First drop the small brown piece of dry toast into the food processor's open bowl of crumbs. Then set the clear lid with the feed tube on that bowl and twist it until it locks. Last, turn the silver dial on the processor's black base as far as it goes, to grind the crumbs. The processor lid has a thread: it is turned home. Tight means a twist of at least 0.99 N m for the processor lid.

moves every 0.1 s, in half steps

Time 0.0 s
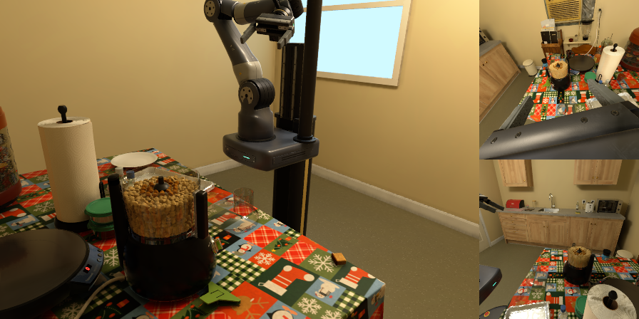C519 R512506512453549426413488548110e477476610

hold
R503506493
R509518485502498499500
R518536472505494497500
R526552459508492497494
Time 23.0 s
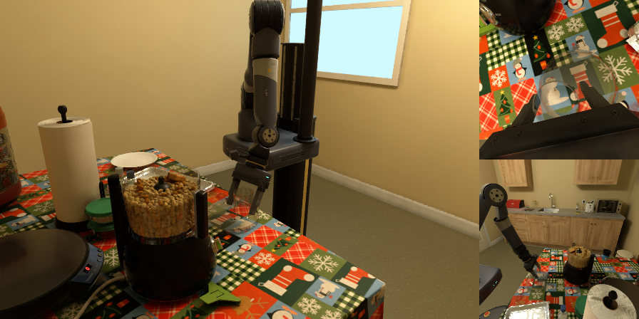C519 R499622475467587464426500568082e517488513

hold
hold
hold
hold
hold
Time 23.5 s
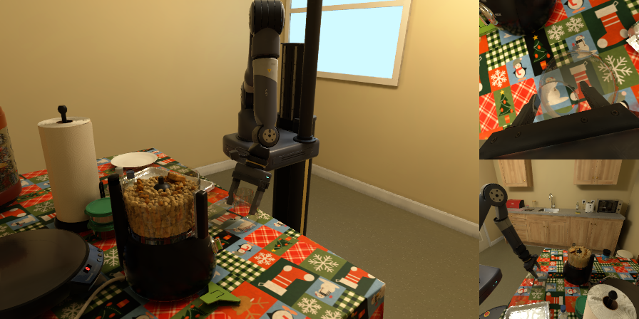C519 R499622475467587464426500568082e517488513

hold
hold
hold
hold
hold
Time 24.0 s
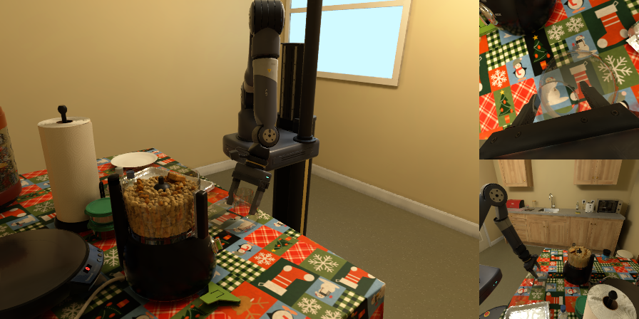C519 R499622475467587464426500568082e517488513

hold
R498500501500500500460
R498500501500500500460
R499498503500500500460
R501498502500500500460
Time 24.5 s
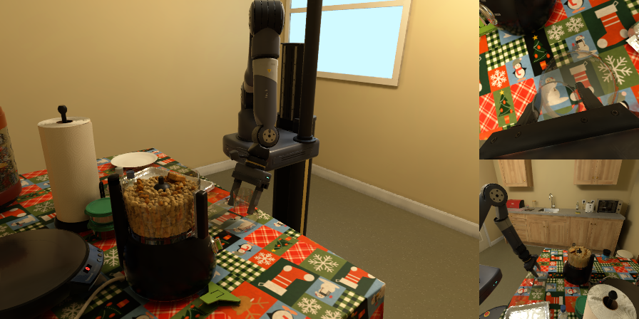C519 R499622475467587464426500568064e517488513

R501498502500500500460
R498500501500500500490
R498492501500500500490
R498476501500500500490
R500454500
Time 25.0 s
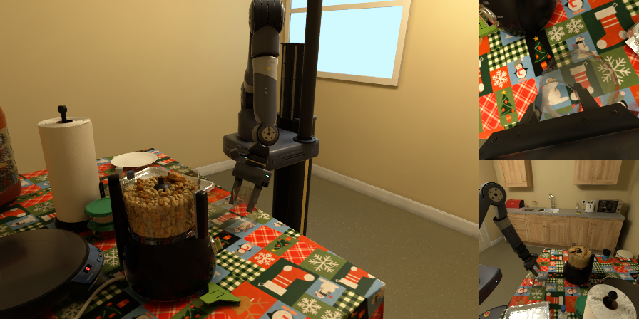C519 R499621475467587465427500568061e517487515

R500424500500498500500
R499400498498498501500
R497390499499498503500
R497388499500496504500
R499386498
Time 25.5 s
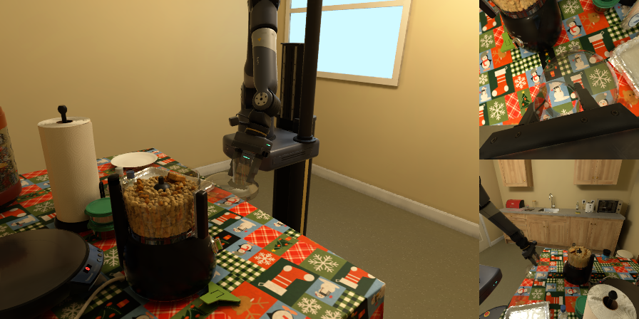C519 R499594475467587464425498567061e516470538

R498388497501496502500
R492390491502494503500
R486394478
R478400462501496502500
R470412446502496503500
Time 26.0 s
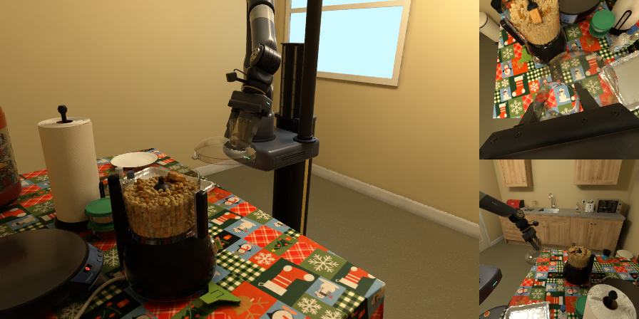C519 R497565470467588465423497563061e514463558

R463426431500496504500
R458438420499496503500
R454450413499496503500
R450462408500496504500
R449472407
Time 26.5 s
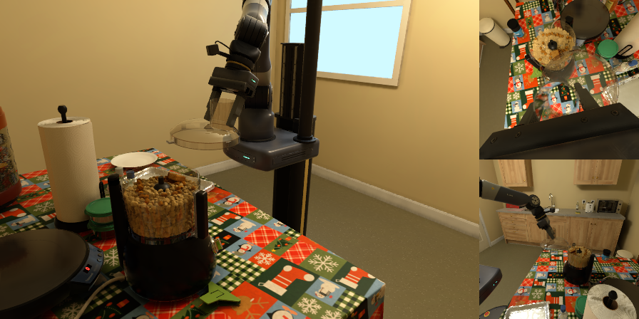C519 R487550450467588465421495560061e511467546

R451482406499498503500
R451496406499496503500
R453508409499496503500
R457518423499498503500
R467524438
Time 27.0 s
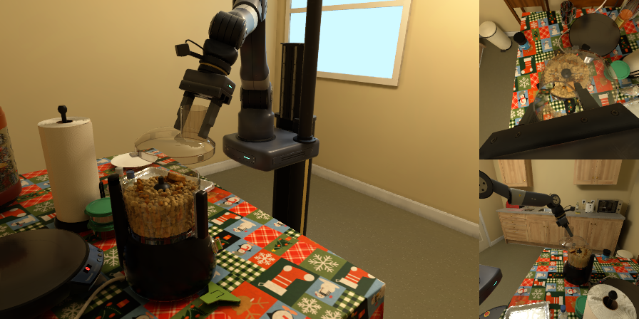C519 R473550422467588465419492558061e505479524

R475526454
R481522467
R486518475
R491512482
hold
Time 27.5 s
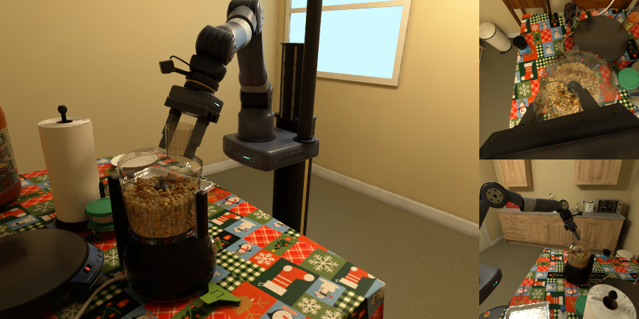C519 R468556412466587465419492558061e502488514

hold
hold
hold
hold
hold
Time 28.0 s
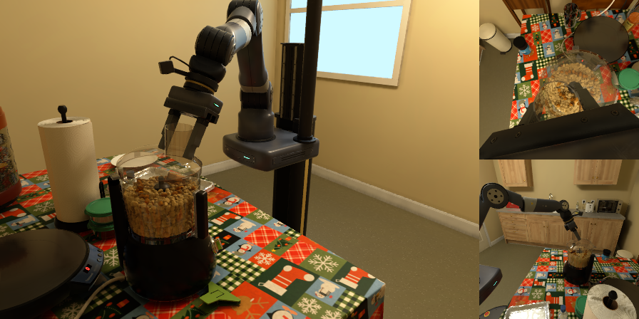C519 R468556412466587464419492558061e502488514

R502498503
hold
R500496504
R500496504
hold
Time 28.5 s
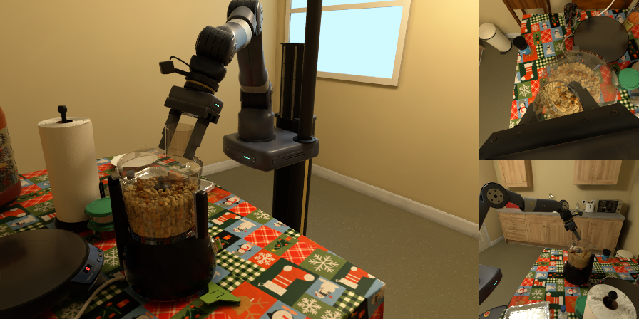C519 R468556412466587464419492558061e502488514

hold
hold
hold
hold
hold
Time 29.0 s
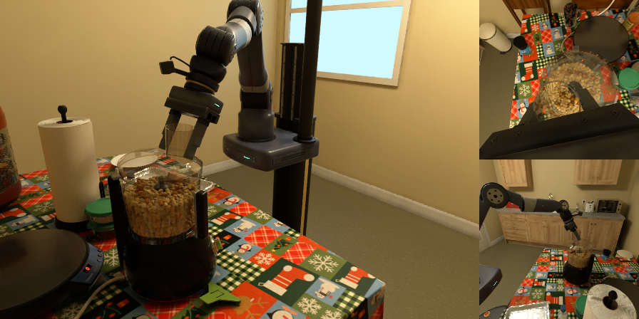C519 R469556412466587464419492558061e502488514

hold
hold
hold
hold
hold
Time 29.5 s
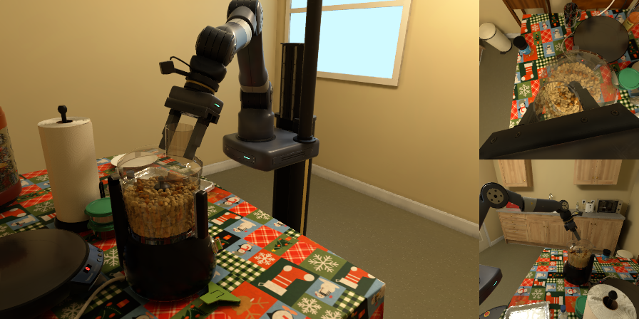C519 R469556412466587464419492558061e502488514

hold
hold
hold
hold
hold
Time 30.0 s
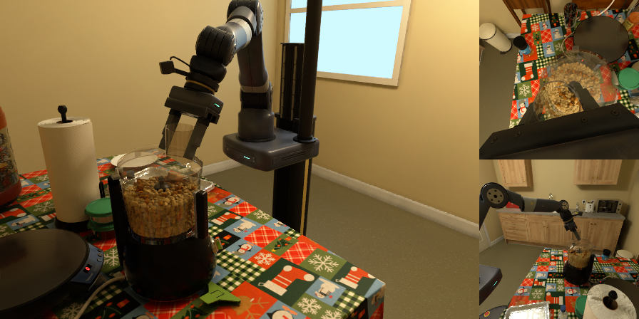C519 R469556412466587464419492558061e502488514

hold
hold
hold
hold
hold
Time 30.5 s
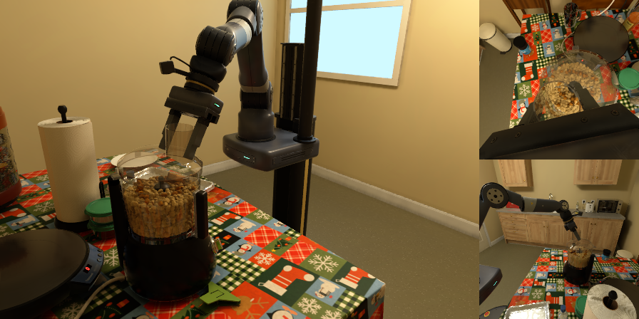C519 R469556412466587464419492558061e502488514

hold
hold
hold
hold
hold
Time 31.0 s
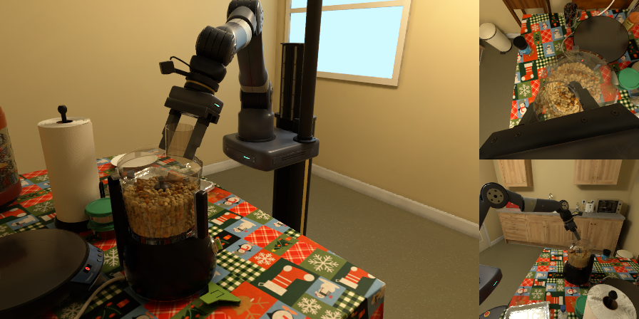C519 R469556412466587464419492558061e502488514

hold
hold
hold
hold
hold
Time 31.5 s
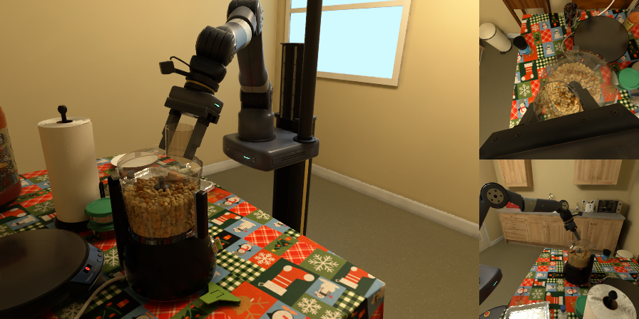C519 R469556412466587464419492558061e502488514

hold
hold
hold
hold
hold
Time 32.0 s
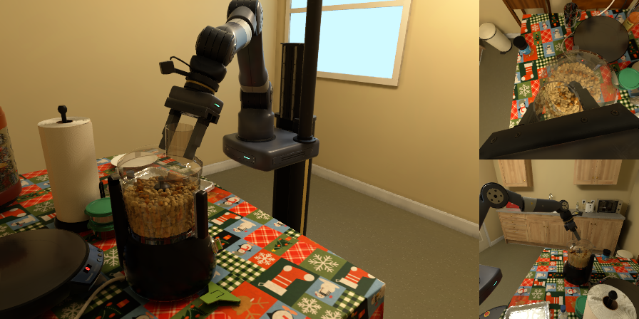C519 R469556412466587464419492558061e502488514

hold
hold
hold
hold
hold
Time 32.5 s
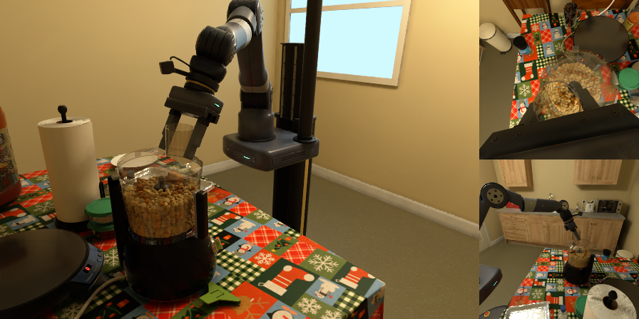C519 R469556412466587464419492558061e502488514

hold
hold
hold
hold
hold
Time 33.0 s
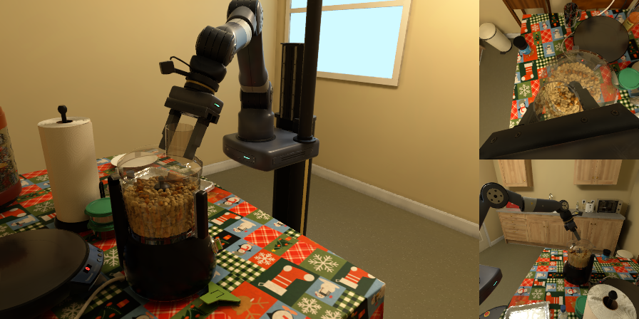C519 R469556412466587464419492558061e502488514

hold
hold
hold
hold
hold
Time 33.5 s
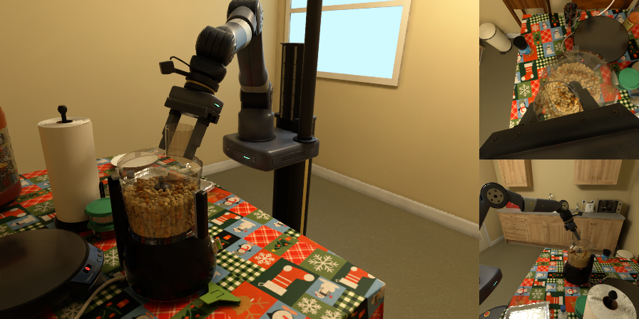C519 R469556412466587464419492558061e502488514

hold
hold
hold
hold
hold
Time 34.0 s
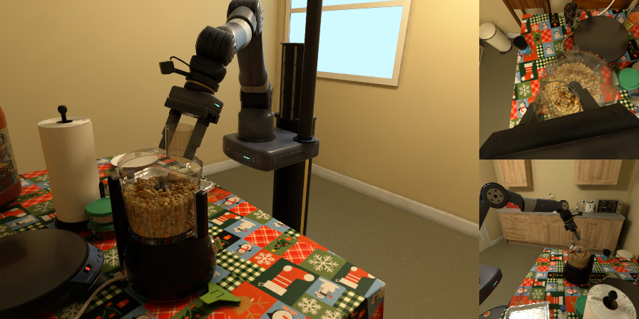C519 R469556412466587464419492558061e502488514

hold
hold
hold
hold
hold
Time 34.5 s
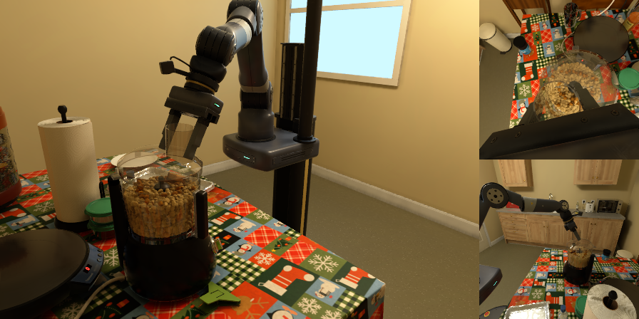C519 R469556412466587464419492558061e502488514

hold
hold
hold
hold
hold
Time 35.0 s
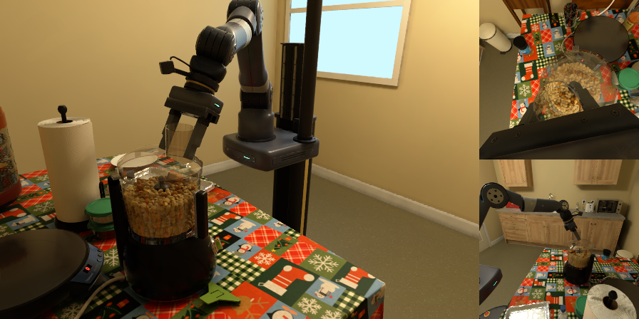C519 R469556412466587464419492558061e502488514

R500504500501500502500
R502512499
R500514500
R499510503
R496506505
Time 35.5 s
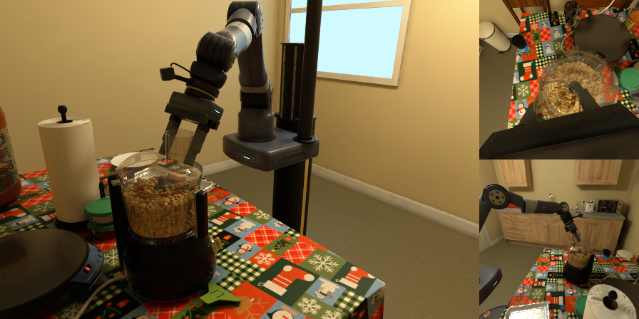C519 R468560411466587465419491558061e502489513

R495500508
R494498509
R493500507498500497500
R493502507496500493500
R494504509494500494500
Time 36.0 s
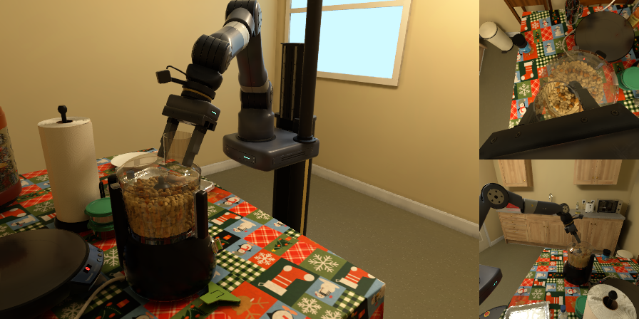C519 R467561412469588463418496557061e500488514

R495506508495502496500
R496508505498502497500
R498506504
R499504503
hold
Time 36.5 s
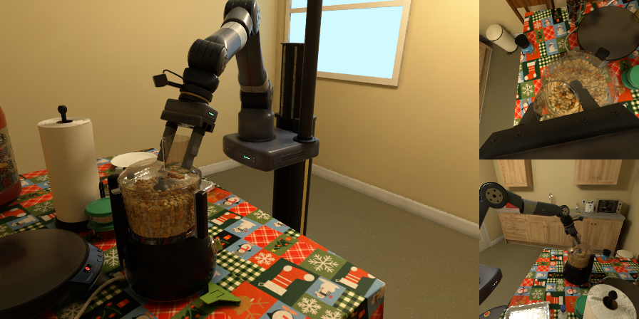C519 R467562412472587460418501558061e500488515

R499502506
hold
hold
hold
hold
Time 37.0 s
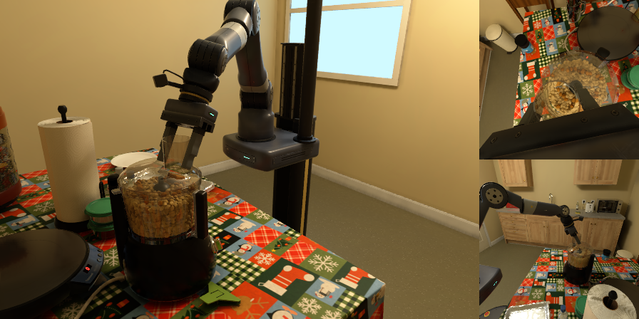C519 R467562412472587460418500558061e500488515

hold
R498506504501504502500
R498512501500508500500
R496520500500516500500
R494526499500524500500
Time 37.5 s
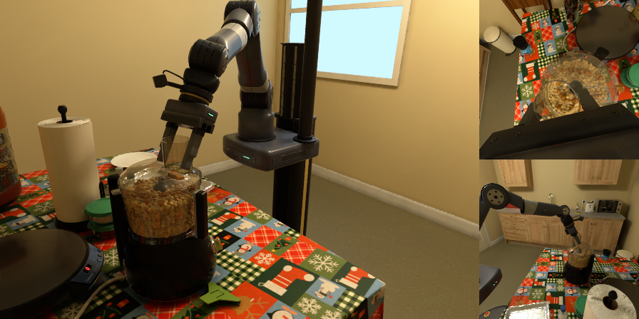C519 R467562411470587461421500561061e500489513

R493532497500530500500
R493536497500536500500
R492536498501536497500
R492536498501532497500
R493536500501528497500
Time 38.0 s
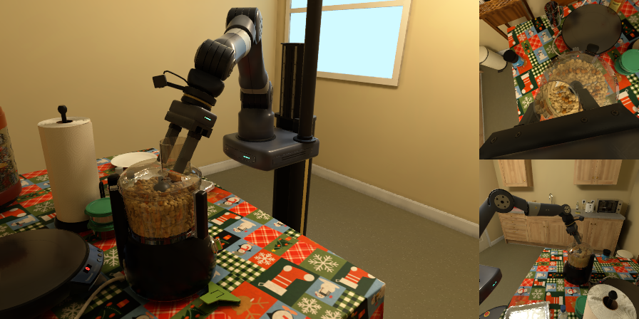C519 R465563410461587470438500579061e501494508

R496536500501524497500
R496536500501522497500
R497536502501518497500
R498536504501514497500
hold
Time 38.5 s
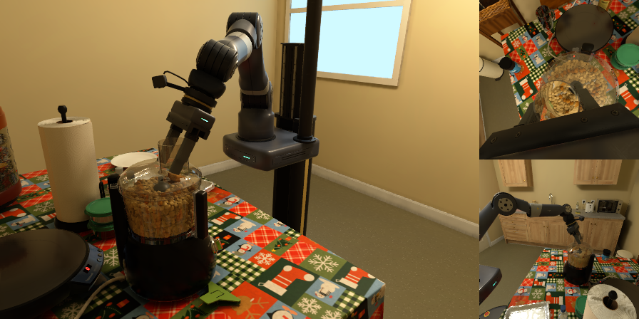C519 R465563409458587473446500584061e502497506

hold
hold
hold
hold
hold
